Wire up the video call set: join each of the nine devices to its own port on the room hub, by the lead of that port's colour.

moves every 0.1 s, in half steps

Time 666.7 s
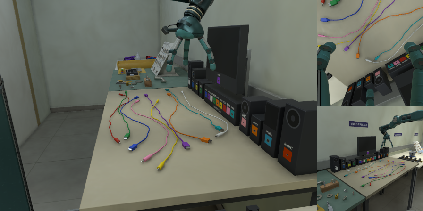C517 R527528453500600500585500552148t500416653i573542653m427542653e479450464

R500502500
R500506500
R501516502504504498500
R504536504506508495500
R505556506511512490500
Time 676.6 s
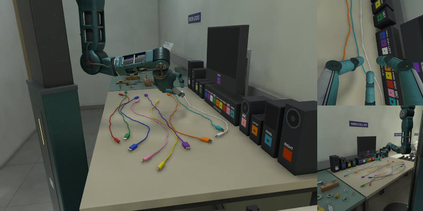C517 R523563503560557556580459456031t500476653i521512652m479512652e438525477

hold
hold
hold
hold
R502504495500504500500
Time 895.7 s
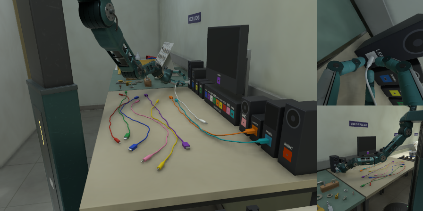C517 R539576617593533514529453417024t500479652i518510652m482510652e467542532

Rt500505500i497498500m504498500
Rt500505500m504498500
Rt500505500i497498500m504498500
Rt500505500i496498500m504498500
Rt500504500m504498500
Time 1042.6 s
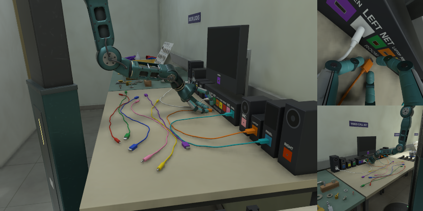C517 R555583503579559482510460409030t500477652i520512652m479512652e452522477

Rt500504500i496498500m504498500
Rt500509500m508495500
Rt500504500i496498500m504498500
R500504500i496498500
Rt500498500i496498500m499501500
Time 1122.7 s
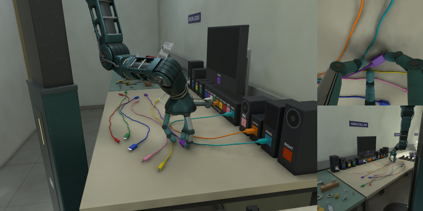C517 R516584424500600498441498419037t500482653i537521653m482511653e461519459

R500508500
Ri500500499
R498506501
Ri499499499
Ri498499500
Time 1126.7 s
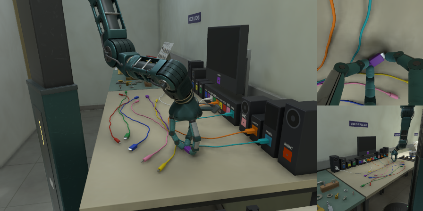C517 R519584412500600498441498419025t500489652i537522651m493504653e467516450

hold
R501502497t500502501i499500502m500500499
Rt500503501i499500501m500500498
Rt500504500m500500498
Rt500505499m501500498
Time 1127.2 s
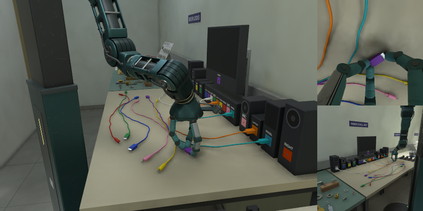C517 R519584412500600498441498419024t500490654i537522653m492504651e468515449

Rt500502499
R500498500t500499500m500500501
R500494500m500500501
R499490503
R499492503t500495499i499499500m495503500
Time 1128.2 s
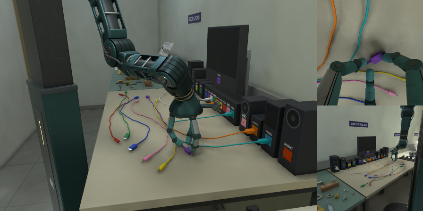C517 R519582412500600498441498419031t500483653i532519653m486508652e467515449

Ri501500500
hold
hold
hold
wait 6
R501504497500492500500
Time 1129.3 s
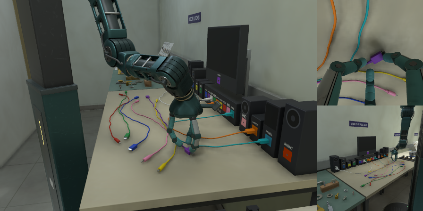C517 R519582412500600498441498419032t500483653i534519653m485508652e467515449

R500508496497486499500
R500512496497488499500
R500514500
R500512500
R500510500
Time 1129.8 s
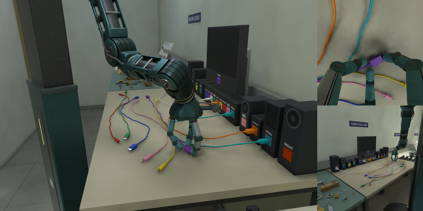C517 R519584411500600497447498415032t500483653i534520653m485508652e468515448

R500508500
Ri498499500
R498506501
Ri497498500
hold
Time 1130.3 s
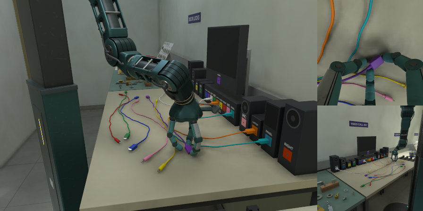C517 R519585411500600497447497415031t500483653i533519652m485508652e468515448

hold
hold
Rt500509500i501500500m506497500
Rt500508501i502501500
Ri504502500m506497500
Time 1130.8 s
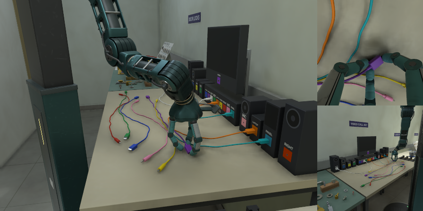C517 R519585411500600497447498415024t500489653i533519652m489506652e468515448

Rm504498500
hold
Ri499499500
hold
Ri498499500m502499500
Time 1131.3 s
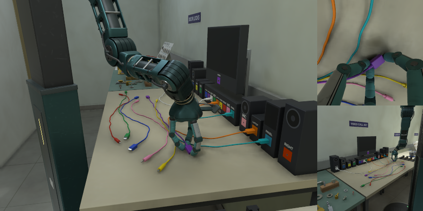C517 R519585412500600497447498415023t500491653i535520653m492505653e468515448

Ri497498500
Ri496498500m503498499
Ri495497499
Ri495497499m503498498
Ri495497499m503498497
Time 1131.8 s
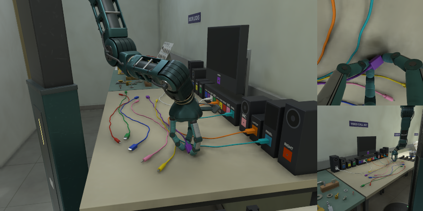C517 R519585412500600497447498415020t500491653i533519652m493504653e468515448

R500504500494500496500m501499499
R498504501485500492500i500500499m499500500
R497504504477500489500i503501500
R497504504470500486500i505503501
R498506505468500485500
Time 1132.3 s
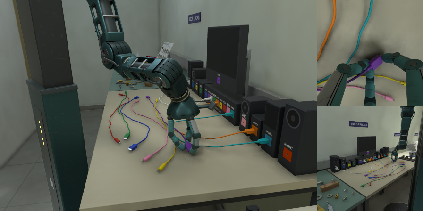C517 R519584412508598483447490416020t500491653i533519652m492504652e462519456

R497506504467500483500i501501500
R497506504467500483500
R497506504468500485500i499499500
R497506504470500484500
R497506504469500482500
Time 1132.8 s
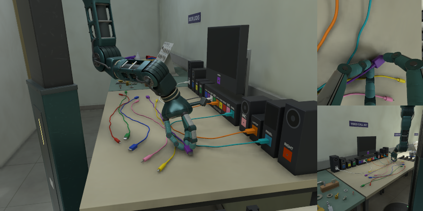C517 R519584412521588457444475421020t500493653i534520653m492504652e451522470

R497506504467500483500
R497508504468500485500
R497508504468500485500
R497508504467500483500
R497508504467500483500
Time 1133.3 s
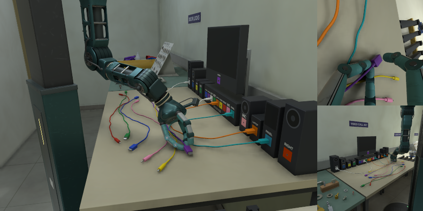C517 R518584413533568434439462430020t500493653i534520653m492504652e441522480

R497506504470500484500
R499506503473500487500
R499506503477500489500
R501506502485500492500
R500504500
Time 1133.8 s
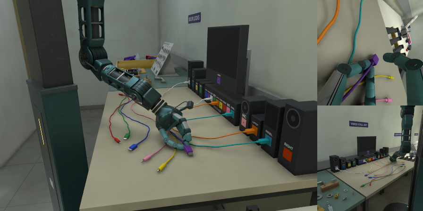C517 R518584413539548422435455440020t500491653i534520653m493504652e436521483

hold
hold
hold
R502504499502502499500
R502506499502510499500
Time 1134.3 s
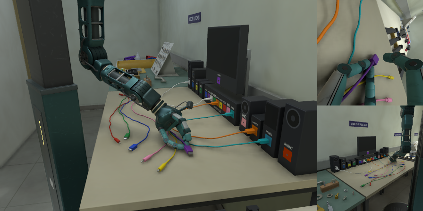C517 R518584413539548421434455440020t500491653i534520653m494504652e435521483

R503506501500516500500
R504506503500520500500
R504504503502520499500
R504504503502514499500
hold
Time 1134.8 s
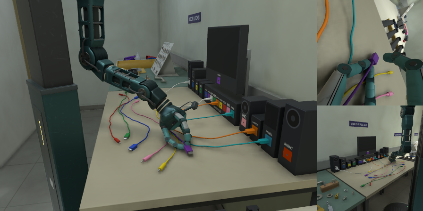C517 R518584413527548416426455450020t500491653i534520653m494504652e436522480

hold
hold
Rt500504499i493496500m501499500
Rt500502499i495497502m501499499
Rt500500499i494497502
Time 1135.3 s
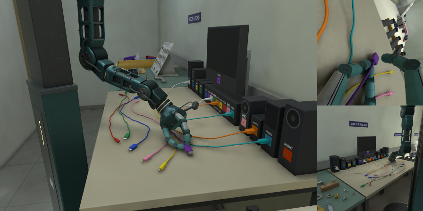C517 R518584413527548416426455450015t500493653i530517653m494503652e437522480

Ri494497502
Ri494497501
Ri494497501
Ri494496500
Ri493496500
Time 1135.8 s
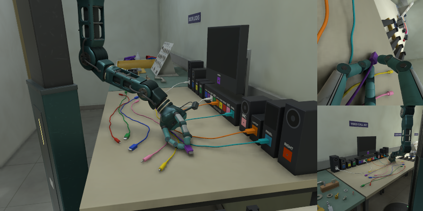C517 R518584413527548416426455450009t500492652i522513656m495503651e437522480

Ri492495499
Ri491495498
Ri491495497
Ri491495497
Ri491495497m499501501
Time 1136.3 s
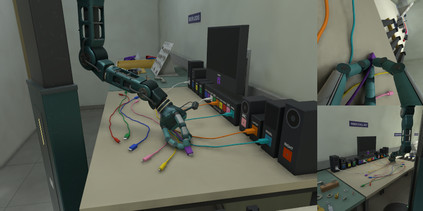C517 R518584413527548416426455450002t500491653i512507654m495503651e437522480

R501498502t500502500i491495497
R499490503t500503499i490494496
R499484503t500505498i489494495
R499480503t500507496i488493493
R499480503t500508495
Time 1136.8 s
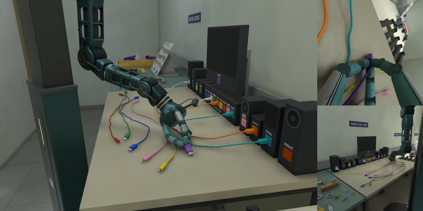C517 R518581414527548416426455450002t500490653i509505654m494504652e435522481

R497484504
R498492501
R500498500
hold
hold
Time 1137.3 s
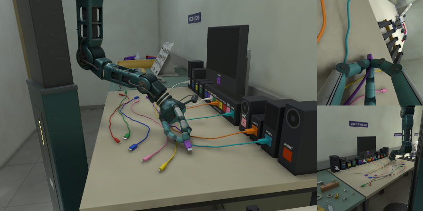C517 R518579414527548416426455450001t500490653i509505654m494504652e434521482

R496490506
R494476514
R492462524
R497454533497494499500
R517462547495484498500
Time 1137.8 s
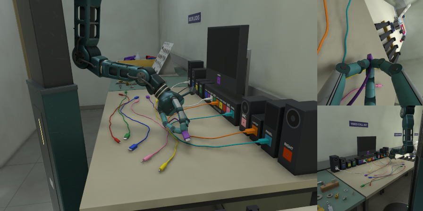C517 R517571419528547417426455450001t500490653i509505654m494504652e428520483

R540474562493472499500
R557480572492466497500
R560482575489462496500
R561480577489462496500
R559480578489464496500
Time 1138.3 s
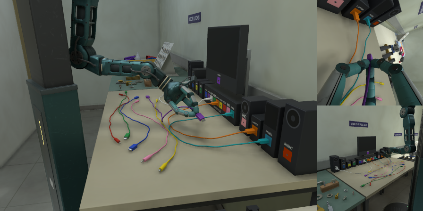C517 R531564437553540425443451434001t500490653i509505654m494504652e426520478

R553480574492466497500
R547484566492470497500
R538488553494476496500
R528492542495482498500
R516494523497488499500
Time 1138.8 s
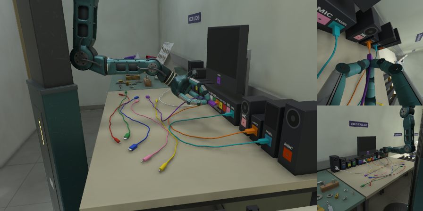C517 R542560454570534437458448426001t500490653i509505654m494504652e429521475

hold
R500502500
hold
B500500501
B500500511
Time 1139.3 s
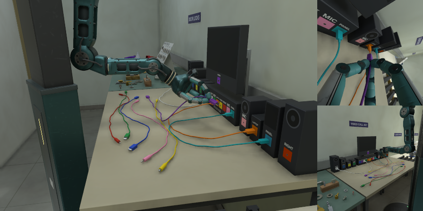C517 R543559455572533439460448425001t500490653i509505654m494504652e430521475

B500500528
R498502501 B500500546
R499502503 B500500558
B500500563
B500500560
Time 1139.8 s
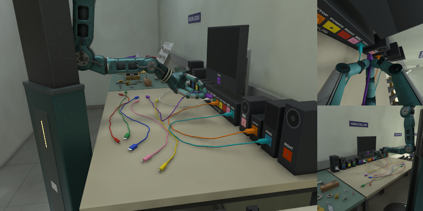C517 R543559473581533451473447419001t500490653i509505654m494504652e428521475

R500502500 B500500548
B500500531
hold
R501502497
hold
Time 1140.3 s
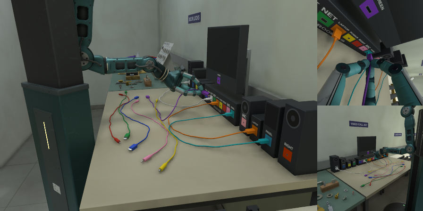C517 R541559484585533459481448417001t500490653i509505654m494504652e427521474

hold
hold
hold
R499506512499494498500
R499508525496488497500
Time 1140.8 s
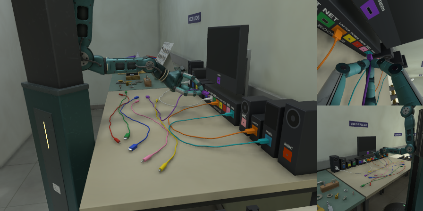C517 R541560486586532461483447417001t500490653i509505654m494504652e426521474

R498512537496482496500
R498514546496476496500
R498518557495470494500
R498518566494468492500
R497520573493466490500
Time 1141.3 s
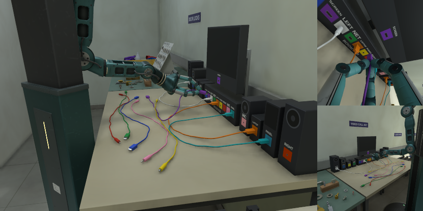C517 R541563500595526482499443418001t500490653i509505654m494504652e427521473

R494520577491464491500
R492520578491464491500
R493518575491466491500
R495518570491470491500
R496520563492472493500
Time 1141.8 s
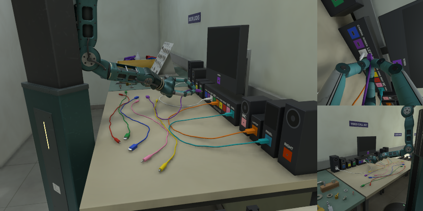C517 R540567519598518506516437424001t500490653i509505654m494504652e431522474

R504524543496480496500
R514528524498490496500
R522532512499496498500
R522532504
R521526503
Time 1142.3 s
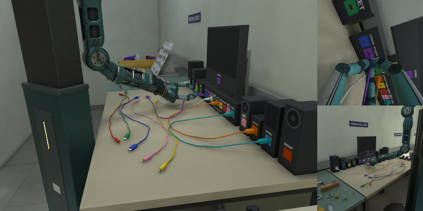C517 R544574526598515515521435427001t500490653i509505654m494504652e439522478

R517518503
R510510502
hold
R499504498
hold
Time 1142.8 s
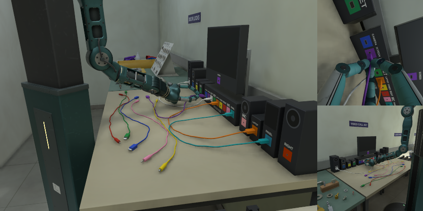C517 R545576526598515515522435427001t500490653i509505654m494504652e442522479

hold
R507504501
R513504503
R514504502
R509504500
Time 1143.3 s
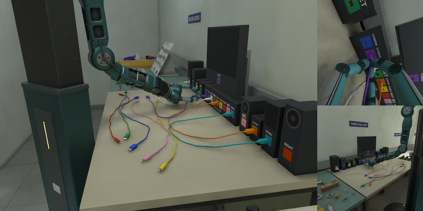C517 R547576526598515515522435427001t500490653i509505654m494504652e444522480

R507504501
R507502501
R507502501
R504504500
R503504501
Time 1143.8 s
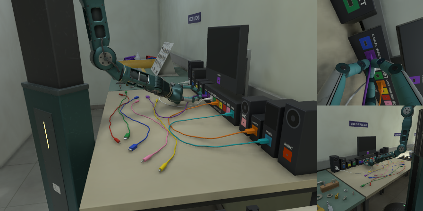C517 R549576527598515515522435427001t500490653i509505654m494504652e445522481

hold
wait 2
R503502501
R507504501
hold
Rt500503500i497498498m501499499
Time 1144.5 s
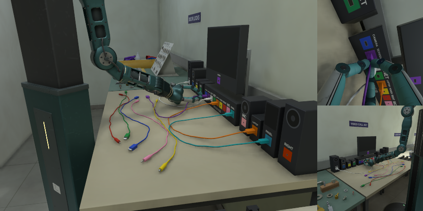C517 R549577527598515516522435427001t500490652i509505654m494504652e446522481

Rt500504500i496498497
Rt500505499i495497496m502499498
Rt500506498i493496495m502499498
R509500500t500506497i489494493
R512502501t500506497i487492493m502499499
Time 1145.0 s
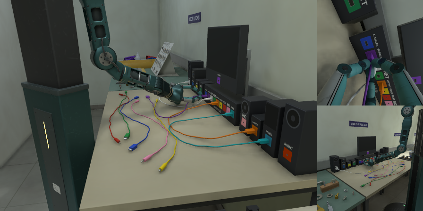C517 R549577527598516516522435428001t500492653i510506653m494503651e446522481

R514504502t500506496i486492493
R516504501m502499500
R518504500t500506495m502499501
hold
hold
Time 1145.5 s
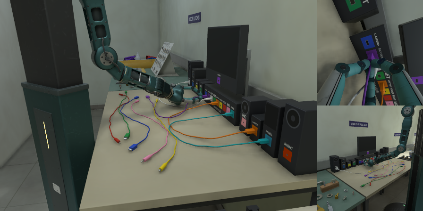C517 R550578526598515516522435427001t500491652i509505653m494503652e447522482

R515500504t500502501i497499499m501500499
Rt500503502i496498499m501499498
Rt500504502i495497498m502499496
Rt500505501i492496497
Rt500506498i491495497m504498496
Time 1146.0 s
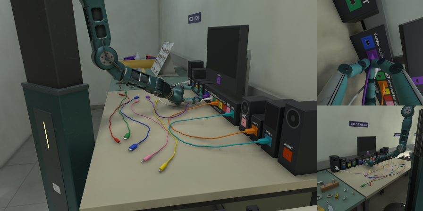C517 R550578527598516516522435428002t500491655i509505653m493504651e447522482

Rt500507495i490494496m506497497
hold
R508500503
R504502503t500502497i499499498m502499501
R496504502t500504496m504498501
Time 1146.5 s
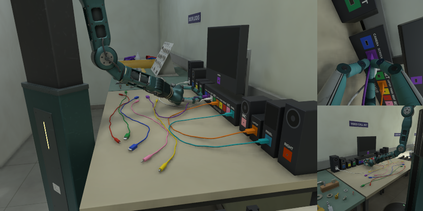C517 R550577526598515516522435427002t500490654i508505653m493504651e447522481

R490502498t500506495i498499497m506496500
R487504497t500509495i496498497m507496499
R487502497t500510496i494496497m508495497
R493502499t500511496i492495496m508495494
hold
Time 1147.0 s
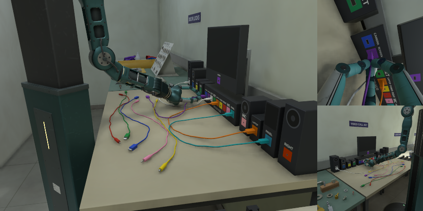C517 R547577526598515515522435427001t500491652i510506653m494504654e445522480

hold
Rt500500501i495497499m500500497
Ri493496499m499501498
R500504500496502502500i490494497m499500497
R500502500495508503500t500502498i489494495m502499497
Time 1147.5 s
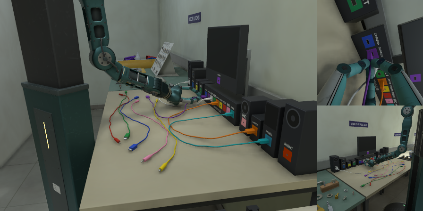C517 R547578526598516515522434428003t500490654i508505654m492505651e445522480

R501500502494510501500t500504497i489493493m503498499
R502500504494510501500t500506496i492495494m503498501
R504500503494510501500
R504500503494512501500t500504499i502501499m504498500
R503500501496510500500t500506498m506496498
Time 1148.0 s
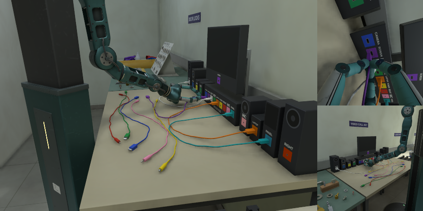C517 R548577527598517506516430430002t500489653i506504653m492505653e445522481

Rt500508497i503502499m509495496
Rt500510496m511494494
Rt500512495i500500501m512493492
Rt500513494i499499501
R500502500497500499500
